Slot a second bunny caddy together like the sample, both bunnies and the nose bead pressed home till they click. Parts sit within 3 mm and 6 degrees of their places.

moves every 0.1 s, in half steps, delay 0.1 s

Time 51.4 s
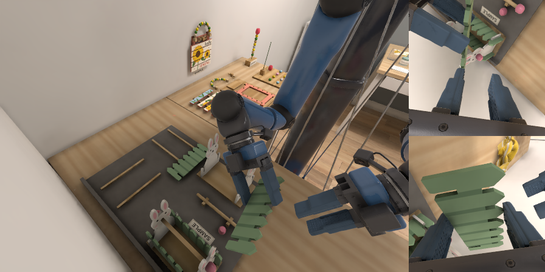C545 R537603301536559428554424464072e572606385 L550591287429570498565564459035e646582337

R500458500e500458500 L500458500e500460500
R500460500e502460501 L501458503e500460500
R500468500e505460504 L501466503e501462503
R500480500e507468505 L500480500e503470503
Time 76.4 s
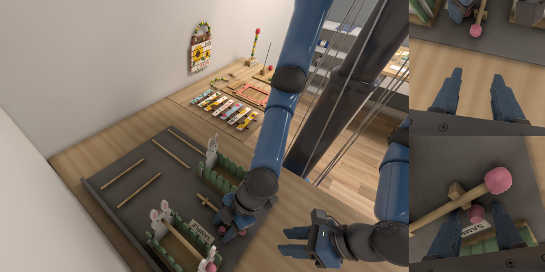C545 R519659304466593483545500411045e566574383 L560644293444580523557516581042e645591340

hold
hold
R502500501502498500460
R502502501502498500460
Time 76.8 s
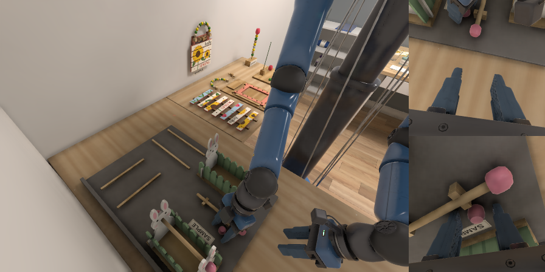C545 R519659304467593483546500411045e566574383 L560644293444580523557516581042e645591340

R500500500500500500460
hold
hold
R500500502500500500469
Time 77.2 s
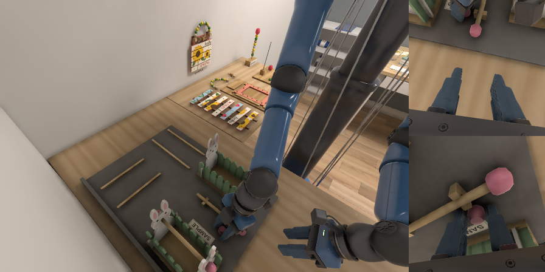C545 R519659304467593483546500411022e566574383 L560644293444580523557516581042e645591340

hold
hold
R500494500 L496500501500500498500
R500486500500500498500 L490502502499502496500
R494468501499502496500 L479502507500502492500
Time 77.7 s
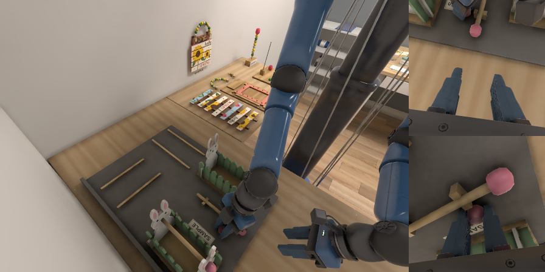C545 R519658304467593483546500411021e566575384 L560644293445580523557515581042e644591340

R483452508498504492500 L467500510501502487500
R466438520491510478500 L456500515500502484500
R451432534482516461500 L449500518499504480500
R442436551476518452500 L445498519496506476500
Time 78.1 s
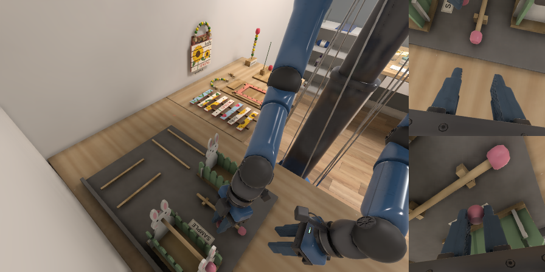C545 R514647307477595480540490409021e561578391 L552645296454586525560509580042e634587336

R439444564474518453500 L449496518494506475500
R442454575474516453500 L461502516493504479500
R448460584472516453500 L472506513494504483500
R458468592472514453500 L484510510
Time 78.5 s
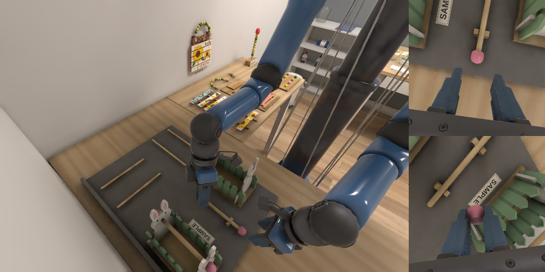C545 R501635322508592462519461410021e551581404 L542645300471593522564502577042e622580333

R465476597470512454500 L493510506499502496500
R474484599470512454500
R483492601470510454500
R495498602469508454500
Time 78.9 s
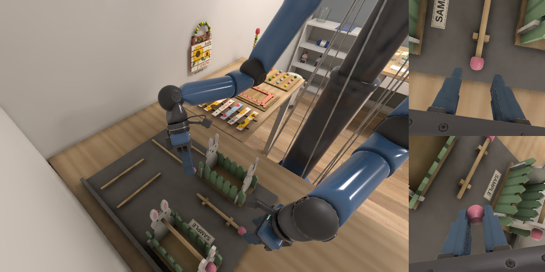C545 R495631343533574441493440421021e545583418 L540647301474594522565500576042e620579333

R507504599466508453500
R521510590468506452500
R531512577471506456500
R529510551478504466500
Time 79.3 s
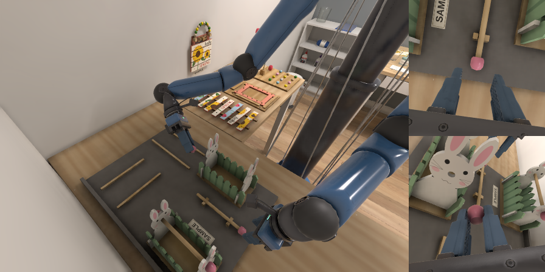C545 R497632364550541424465429438021e541584429 L540647301474594522565500576042e620579333

R523506525485502479500
R513502509493500489500
hold
hold
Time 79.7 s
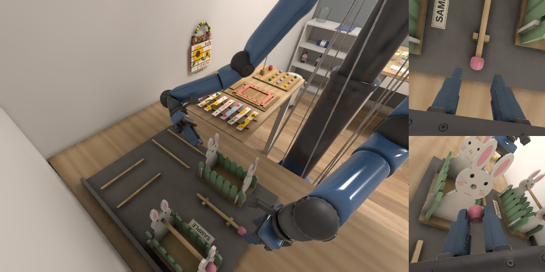C545 R501633370554526420454429446021e540583430 L540647300474594522565500576042e620579333

L498506500
L497512503
L494524508
L490534509
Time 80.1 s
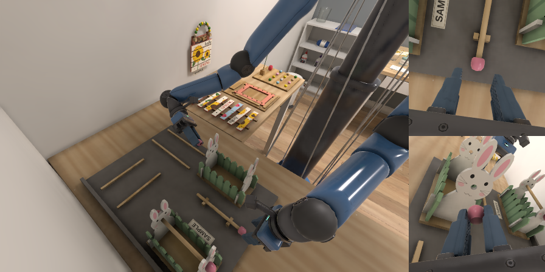C545 R501633370554526420454429446021e540583430 L540649301474594522565500576042e619578333

L488538509
L490536509
L492526508
L495516505
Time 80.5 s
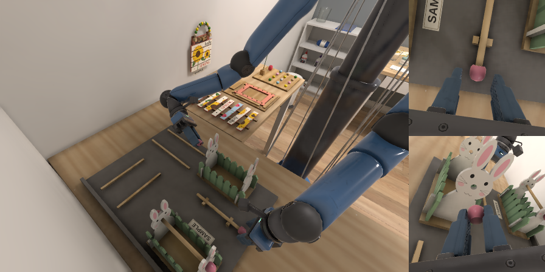C545 R501633369554526420454430446021e540583430 L537657303474594522565500576042e615575331

L499506502
L500502500
hold
hold
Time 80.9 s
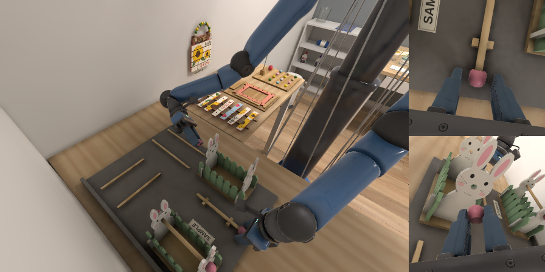C545 R501633369554526420454430446021e540583430 L537658303474594522565500576042e614574331

L502500500500500500460
L502500500500500500460
L500498502500500500460
hold
L500500500500500500462
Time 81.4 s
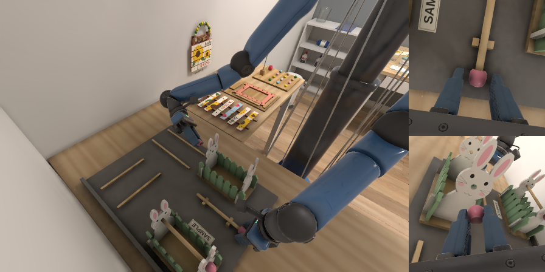C545 R501633369554526420454430446021e540583430 L537658303474594522565500576024e615574331

hold
hold
L500496500
L502488500
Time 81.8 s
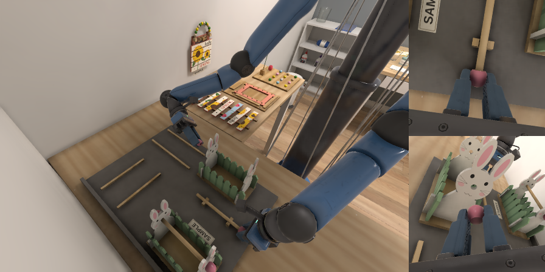C545 R501633370554526420454430446021e540583430 L537658303474594522565500576021e614574331

L506476499500498502500
L514468497500496502500
L535462492499492504500
L556456487498488509500
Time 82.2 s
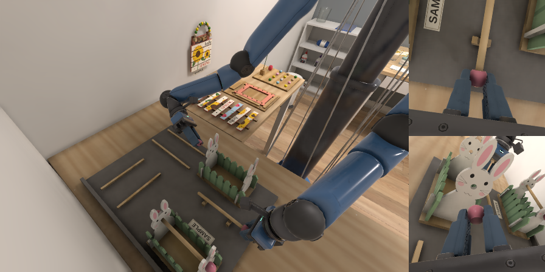C545 R501633369554526420454430446021e540583430 L541652302472594521562502578021e622580334

L580452483495484512500
L598452479491482513500
L608456478487488513500
L609462484482494512500
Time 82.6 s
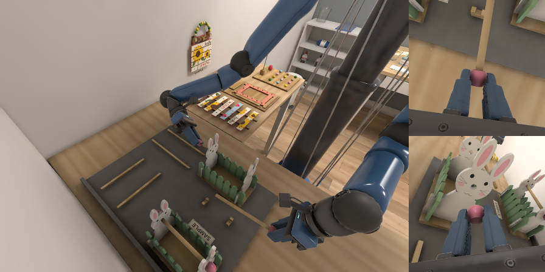C545 R501633369554526420454429446021e540583430 L561641298461591510553513584021e643592345

L600470499478504511500
L585474513476516510500
L563478522479520507500
L538484528484518504500
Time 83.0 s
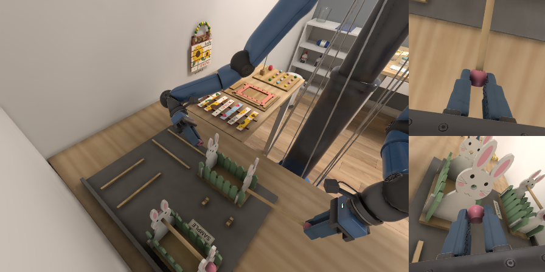C545 R501633370554526420454429446021e540583430 L579635300454589499557530576021e659597358

L514492523490510502500
L497498515496504501500
L492500508
L493500506
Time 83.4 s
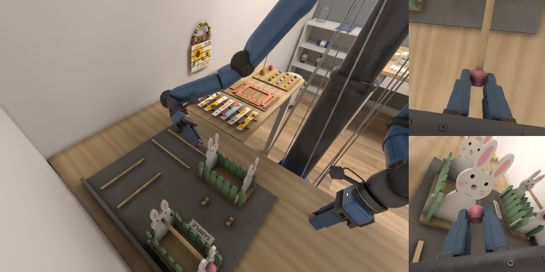C545 R501633370554526420454430446021e540583430 L580634304453588498561534572021e662597361

hold
hold
L500498500500502500500
L498496500500502498500
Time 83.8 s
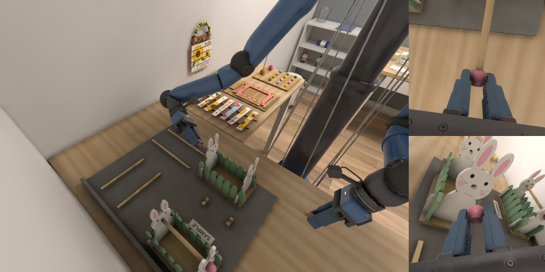C545 R501633370554526420454430446021e540583430 L580634304453588498561534571021e662597361

L495498503
L491498506
L492498508
L492498508
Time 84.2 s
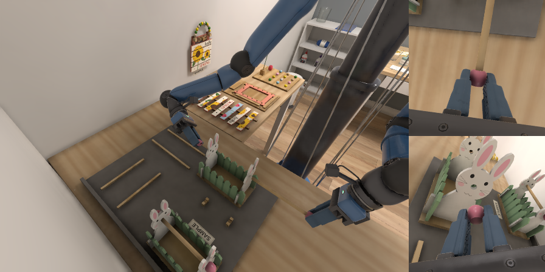C545 R501633369554526420454430446021e540583430 L578634305454589498562534571021e662597361

L493500506
L493500506
L493500506
L491498506
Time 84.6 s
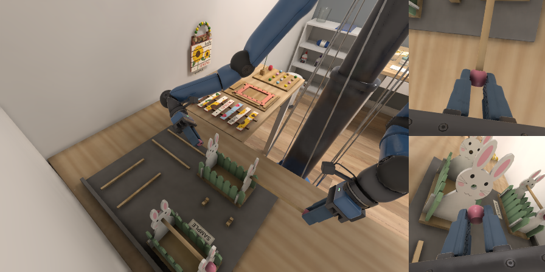C545 R501633369554526420454430446021e540583430 L577634306454589498562534571021e661597361

L492498508
L493500506
L497500503
hold
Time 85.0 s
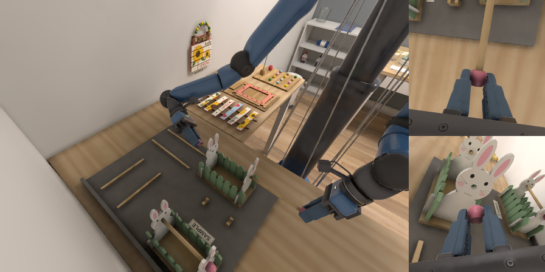C545 R501633370554526420454430446021e540583430 L575634308454589498562534571021e661597361

hold
L494500508
L485500514
L476500522
L468498528
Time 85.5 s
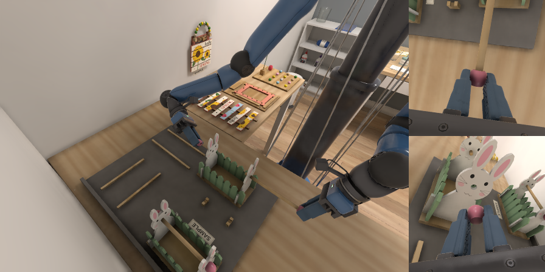C545 R501633369554526420454430446021e540583430 L573634310454589498562534571021e660597361

L461498534
L457500537
L456500539
L455498537
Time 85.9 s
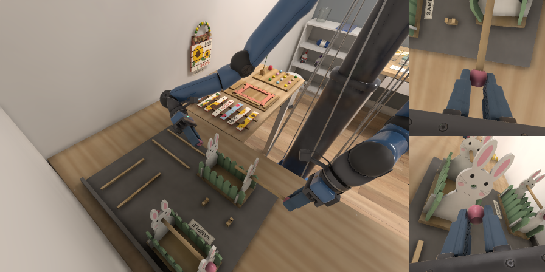C545 R501633369554526420454430446021e540583430 L564634317454589498562534571021e657597360

L457498537
L461500534
L464498531
L470500528
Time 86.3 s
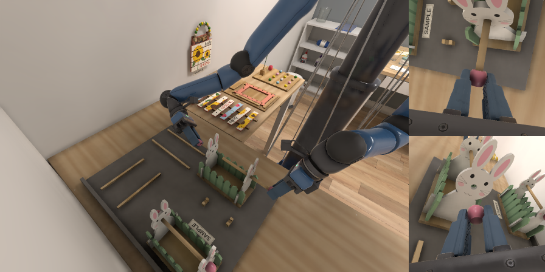C545 R501633369554526420454430446021e540583430 L555634325454589498562534571021e653596359

L476498522
L481498517
L488500511
L493500506
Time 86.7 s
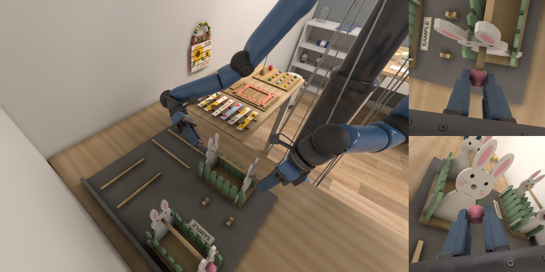C545 R501633369554526420454430446021e540583430 L550634329454589498562534571021e650596359

hold
hold
hold
R505498497 L498498500
R509498494502500501500 L499498502498500500500
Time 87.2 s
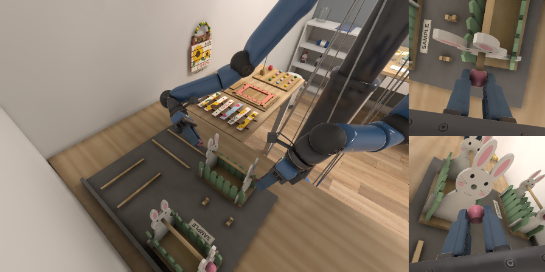C545 R501633369554526420454430446021e541584430 L549634330454589498562534571021e650596359

R509498494 L497498503
R511500493 L495500505
R511500493 L493500506
R509500494 L494500508
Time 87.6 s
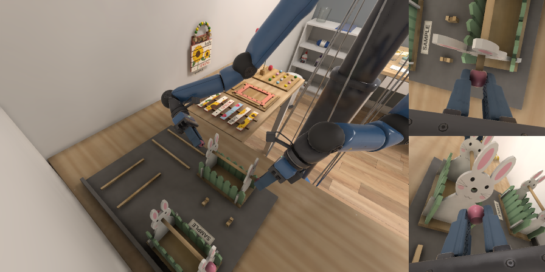C545 R503633368554528420455430445021e544585430 L548634331454589497562535571021e649595359

R509500494 L490498511
R508500492 L488498511
R508498492 L490500509
R509498494 L491500506
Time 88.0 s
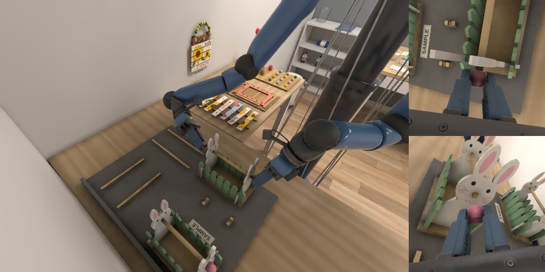C545 R505633366554528420455430445021e546586430 L546633333454589497562534571021e648595359

R505500497
hold
hold
R503498497498502500500
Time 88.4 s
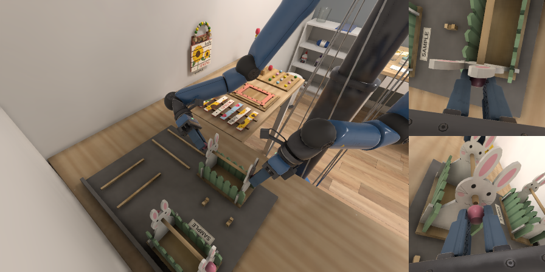C545 R506633366554528420455430445021e546587430 L545634333454589497562535571021e647595359

R507498494 L500498502
R509498494
R509498494
R509498494
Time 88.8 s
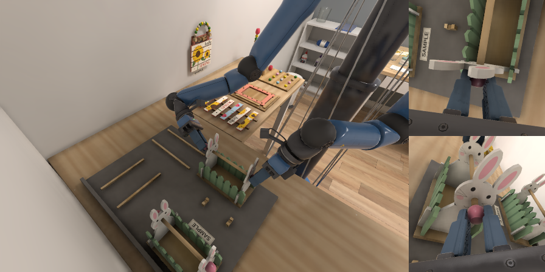C545 R507633364553527420454429446021e549588430 L545633333454589497562535571021e647595359

R509500494 L498500500
R508500492
R510500491 L499500502
R512500491 L497498503
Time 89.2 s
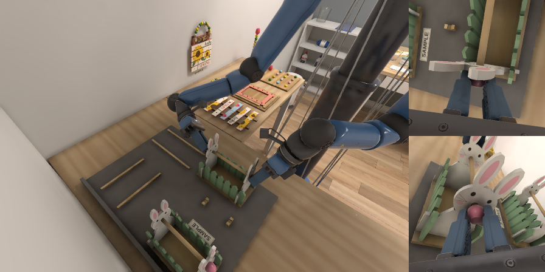C545 R509633363553527420454429446021e550588429 L545634334454589497562535571021e647595359

R512500491 L495498505
R510498491 L492498508
R512500491 L490498511
hold
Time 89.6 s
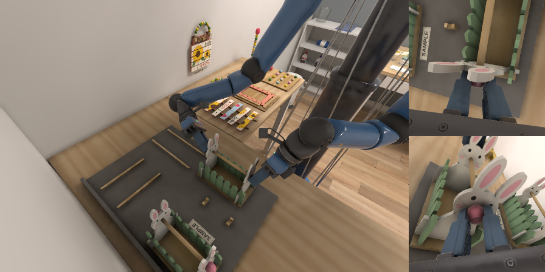C545 R510633362552528419454429446021e552589429 L545634334455589496561534571021e647595359

hold
R509500494 L493496506
R505500497 L497496503
R503500497 L498498500
R502500500
